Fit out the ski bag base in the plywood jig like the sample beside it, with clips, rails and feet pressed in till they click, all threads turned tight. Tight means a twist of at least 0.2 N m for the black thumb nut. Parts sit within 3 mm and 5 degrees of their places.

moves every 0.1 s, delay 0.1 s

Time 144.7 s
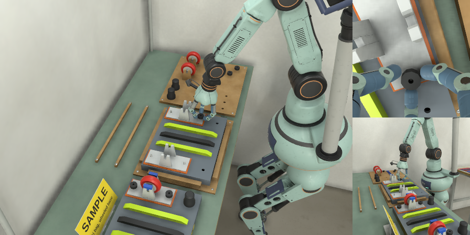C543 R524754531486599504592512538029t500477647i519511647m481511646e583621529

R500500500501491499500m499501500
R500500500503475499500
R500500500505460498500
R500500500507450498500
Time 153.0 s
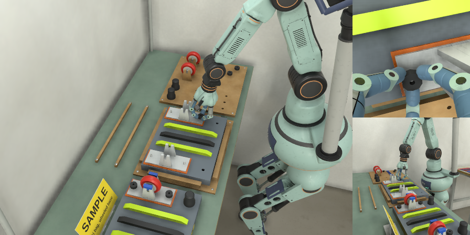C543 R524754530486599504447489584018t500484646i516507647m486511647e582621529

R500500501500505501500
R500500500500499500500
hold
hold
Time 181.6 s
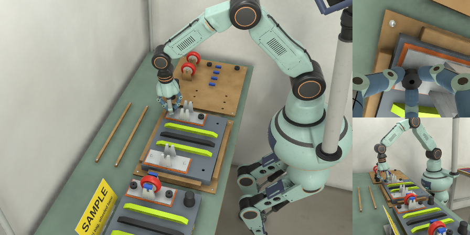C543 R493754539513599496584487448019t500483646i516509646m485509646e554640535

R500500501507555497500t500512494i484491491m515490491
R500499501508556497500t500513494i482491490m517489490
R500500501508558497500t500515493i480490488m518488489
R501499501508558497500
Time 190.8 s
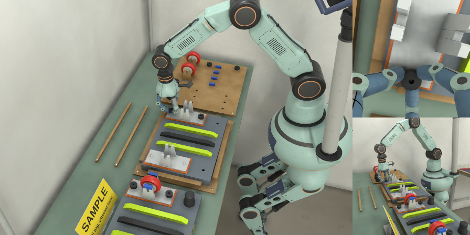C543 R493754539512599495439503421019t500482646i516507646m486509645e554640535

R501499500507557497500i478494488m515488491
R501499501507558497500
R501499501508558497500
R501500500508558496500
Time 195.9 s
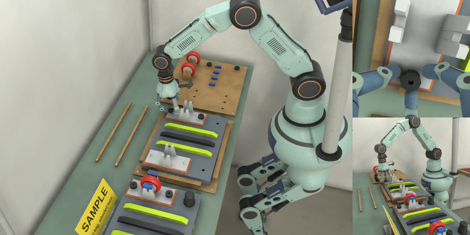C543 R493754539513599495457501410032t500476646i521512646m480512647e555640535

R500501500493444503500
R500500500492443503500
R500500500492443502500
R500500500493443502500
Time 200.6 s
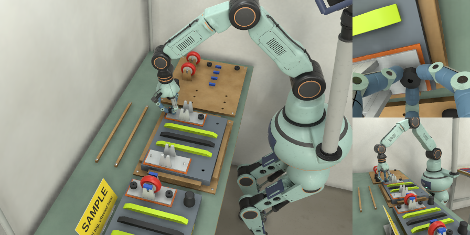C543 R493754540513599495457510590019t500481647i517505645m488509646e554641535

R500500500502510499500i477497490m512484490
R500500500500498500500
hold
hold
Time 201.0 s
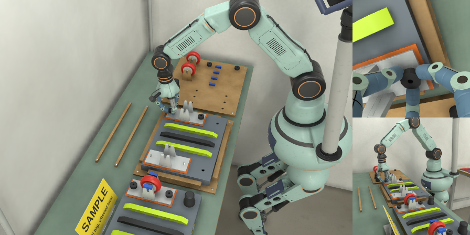C543 R493754539513599496463509593019t500481647i516506645m487510646e554641535

Ri478498490m514483489
hold
hold
R500500500500504499500m513482489
R500500500501508499500
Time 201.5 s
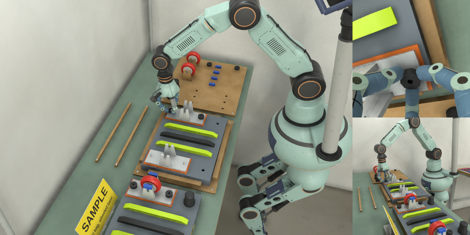C543 R493754540513599496462509592019t500481647i516506645m486509646e554641535

R500500500501509500500
R501500500501509500500t501518491i479499491m514481489
R501500501501509499500
R501500501501509499500t501517491i479501491m514480488
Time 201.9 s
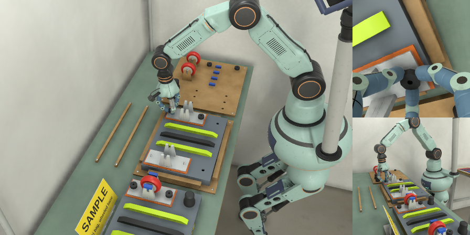C543 R493754539513599495473508596019t500482646i515505645m486510646e554641535

R501500501501509499500
R501500501501510499500
R501500501501510500500t501516491i478503491m514479487
R501500501501509500500
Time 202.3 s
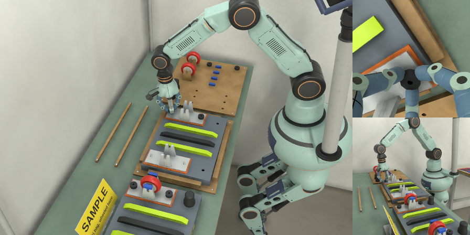C543 R493754539513599495486507599018t500482646i515505645m486510646e554641535

R501500501501507499500m513478488
R501500501501505499500
hold
R502500501500503500500
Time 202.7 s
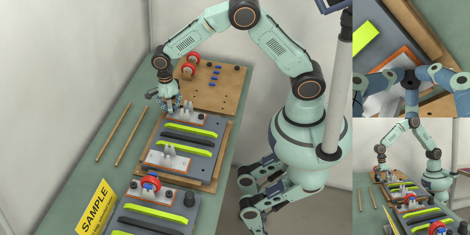C543 R493754539513599495494506600018t500482646i515505645m485510646e554641535

R502500501500504500500
R501500501501504499500t501516492i477504491m513477487
R501500501501504499500
R502500501500504500500
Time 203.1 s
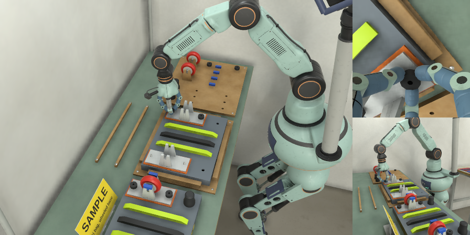C543 R493754539513599495498505600018t500482645i515505645m485510646e554641535

R502500501500504500500
R501500501501504499500
R501500501501504499500
R502500501500504500500
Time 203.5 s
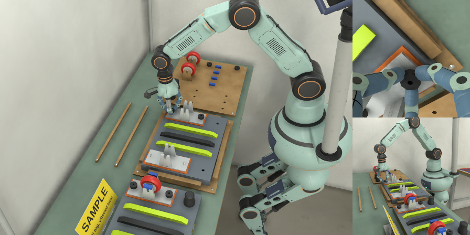C543 R493754539513599495503504600018t500482646i515505645m485509647e554641535

R502500501500504500500
R502500501500504499500
R502500501501504499500
hold
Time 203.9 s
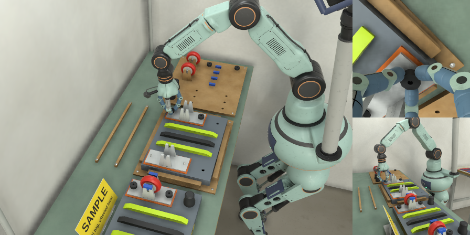C543 R493754539513599495507504600018t500482646i515505645m485509646e554641535

R502500501500503500500
R500500500500500500500
hold
hold
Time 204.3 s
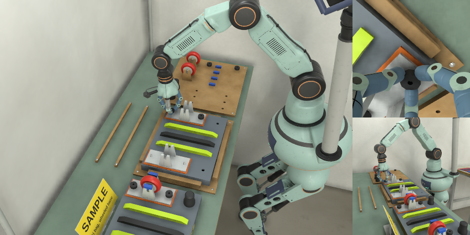C543 R493754539513599495508504600018t500483645i515505645m485509647e554641535

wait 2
Rt501511495i484503494m512484491
Rt500503499i495501499m503495498
Rt500499500i501501500m499500500
Rt500497500i503502500m497501500
Rt500497500i502503500m497501500
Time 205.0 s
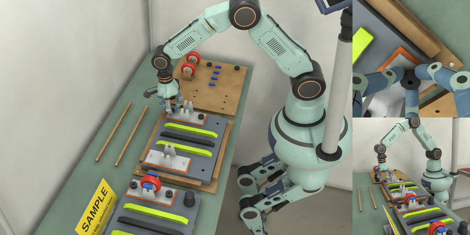C543 R493754539513599495508504600022t500481646i517504645m484511647e554641535

hold
hold
Rm499500500
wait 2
R500494500t500498500i502502501m497502500
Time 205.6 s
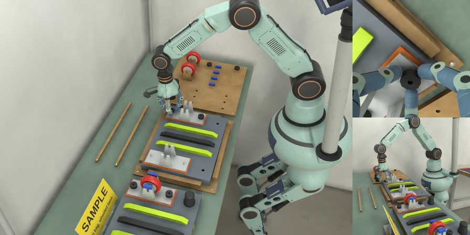C543 R493754539513599495508503600027t500478646i519507645m481511647e554641535

R500488500t500497500i503504501
R501482500i503504501
R500480500i502503501m499500500
R500484502500499500500i501502501
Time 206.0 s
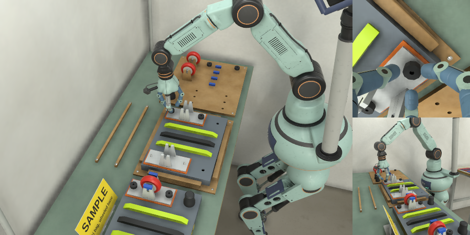C543 R493748539513599495508504600033t500476646i521511646m478513647e556639535

R502488505500497500500
R507486515501492500500t500499500
R513483526501485500500
R520483540502477501500
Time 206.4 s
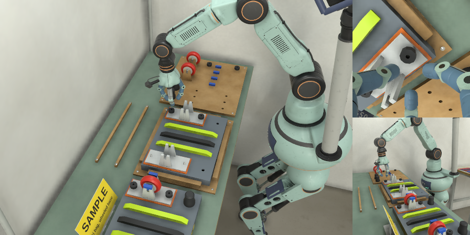C543 R495742544513599497499503600034t500475646i522512647m478513647e560635535

R524486549502472502500
R526489552502470502500
R526492553502470502500
R526495554502469502500
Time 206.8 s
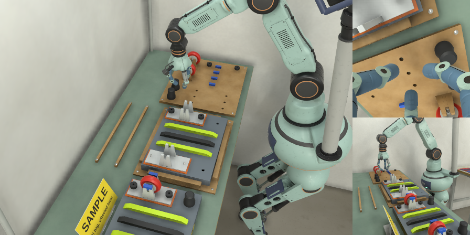C543 R505736565509600504458499591035t500475646i522512647m478513647e569629540

R527497554502468502500
R528499555502468502500
R528500555502468503500
R527502554501469503500
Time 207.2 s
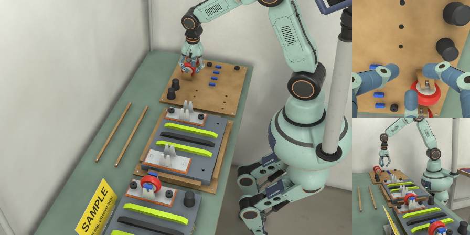C543 R517735590501600509422495562035t500475646i522512647m478513647e577625545

R527504555501469502500
R527507555500468502500
R526510555500468503500
R526514553500469503500
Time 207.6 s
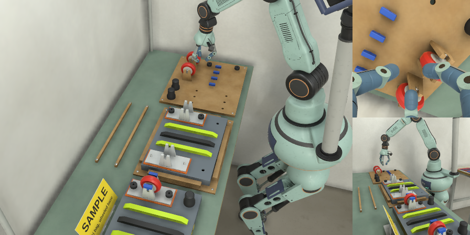C543 R528737613492599507402491520035t500475646i522512647m478513647e581625554

R526519551500470502500
R521525543500475502500
R516529533499481501500
R509526520500488500500
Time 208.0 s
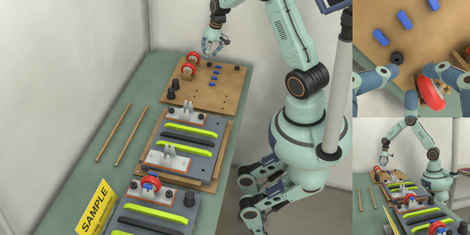C543 R538747634486599502403487480035t500475646i522512647m478513647e581632569

R504520508501494500500
R501515501
R500511499
R500506500
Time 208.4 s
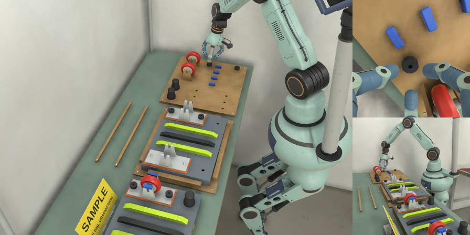C543 R540755638486599501405487472035t500475646i522512647m478513647e579638577

R500502500
hold
hold
R499511500
R499520499500500501500
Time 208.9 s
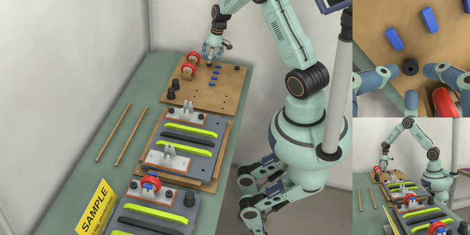C543 R540756638486599501405487472035t500475646i522512647m478513647e578638577

R499518499
R500510500
hold
Rt500500501
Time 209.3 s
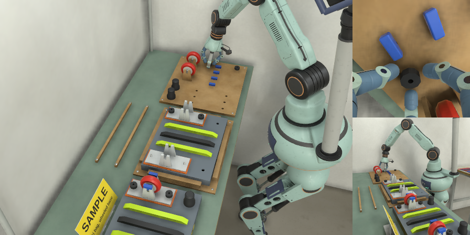C543 R540763638485599501405486472035t500475646i522512647m478513647e577642580

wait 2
Rt500504501i495498500m505497500
hold
Rt500505500i495497500m505497500
Rt500506500i495497500m505497500
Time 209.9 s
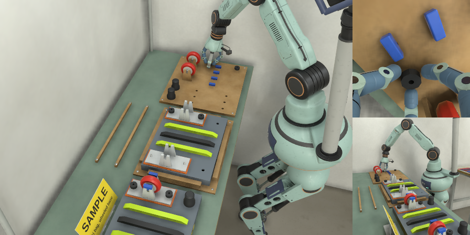C543 R540763638485599501405486472028t500478647i519511647m481511647e577641580

Rt500506500i495497500m505497500
Rt500503499i496497498m505497498
Rt500508495i488493493m513493493
Rt500514492i481489488m520489488
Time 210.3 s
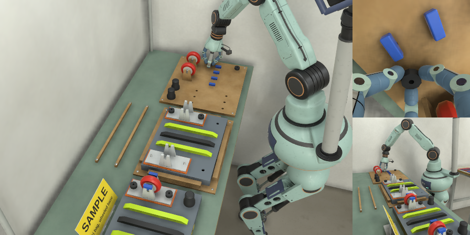C543 R540763638485599501405486472022t500482648i516510648m484510648e577641580

R500500500t500516491i480488487m520488487
R500494500t500516492
R500487500
R500480500
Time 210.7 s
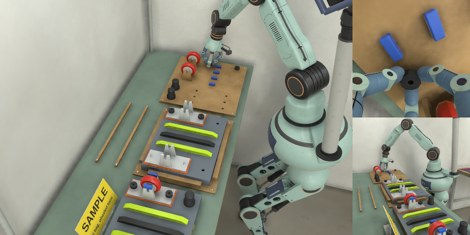C543 R540762638485599501405486472019t500482646i515509646m486509646e577641580

R500477500
R498474497499499500500
R496473492499496500500
R492470481500490500500
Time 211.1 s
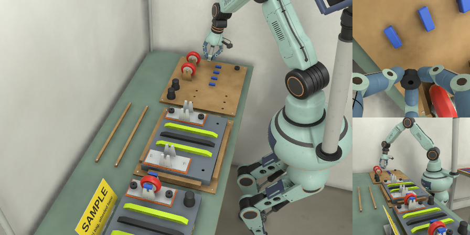C543 R539752637485599501405486472019t500482646i515509646m486509646e579637576

R487469468500484500500
R482473457500478500500
R479478451500474499500
R478483448499472499500
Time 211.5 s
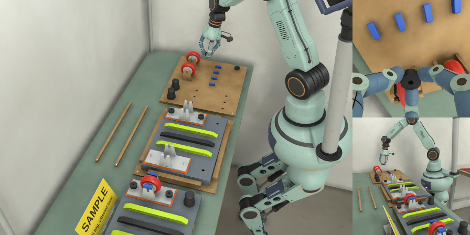C543 R534739624485599498414486450019t500482646i515509646m486509646e582629564

R478487446499471500500m518487488
R478490446499471500500
R477492446499470500500
R477494445499469500500
